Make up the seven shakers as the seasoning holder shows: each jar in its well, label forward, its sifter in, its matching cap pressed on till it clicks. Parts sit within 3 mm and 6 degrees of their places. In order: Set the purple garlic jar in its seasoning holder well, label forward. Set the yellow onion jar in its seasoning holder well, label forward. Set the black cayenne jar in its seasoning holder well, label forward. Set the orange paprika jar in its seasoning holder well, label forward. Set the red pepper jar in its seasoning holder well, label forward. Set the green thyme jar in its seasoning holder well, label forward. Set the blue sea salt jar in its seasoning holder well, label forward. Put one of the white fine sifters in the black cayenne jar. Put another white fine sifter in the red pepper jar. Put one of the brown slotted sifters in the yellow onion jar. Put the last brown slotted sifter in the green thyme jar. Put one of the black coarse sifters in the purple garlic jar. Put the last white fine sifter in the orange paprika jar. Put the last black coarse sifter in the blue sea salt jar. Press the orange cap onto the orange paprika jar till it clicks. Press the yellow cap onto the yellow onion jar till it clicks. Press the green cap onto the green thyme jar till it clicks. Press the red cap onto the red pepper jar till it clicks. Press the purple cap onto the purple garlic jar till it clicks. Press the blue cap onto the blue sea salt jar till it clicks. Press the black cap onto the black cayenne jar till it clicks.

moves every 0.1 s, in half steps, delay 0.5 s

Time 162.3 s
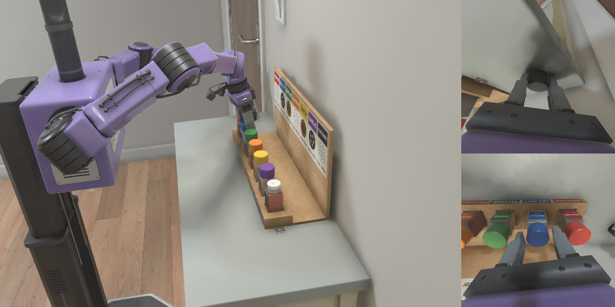C528 R507638557518598506469500595054e465563479 L513659624538586465568500574040e410595642

R497430484 L502410444
R495434454498496502500 L502408418e504484500
R491446422498492504500 L503416402e510488497
R489458395498490506500 L504428391
R487468379498490506500e502462382 L506438383
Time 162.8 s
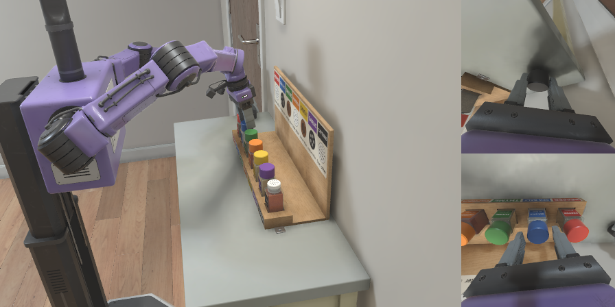C528 R507635557518598506469500595054e464561479 L513656623538586465567500574040e409595642

R487474373498490506500e497472378 L506446379
R485480373496488506500e491480378 L505452377
R485484373496488506500e484488381 L505458375
R485486373496488506500e478496383 L505462373
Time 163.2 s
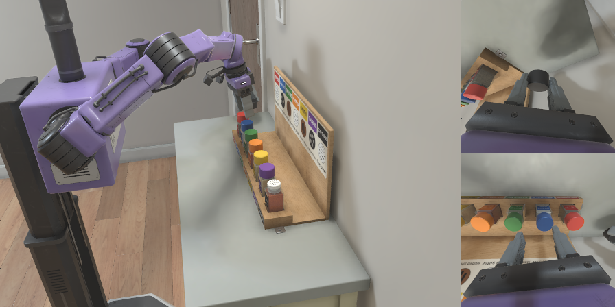C528 R505623550517598506467500594054e464555471 L513640611538586466567500574040e410592642

R485488371496488506500e474504386 L503468373
R485490371496488506540e468510388 L503470371
R485492371496488506500e464516390 L505474371
R485494371496488506500e459524395 L505476371
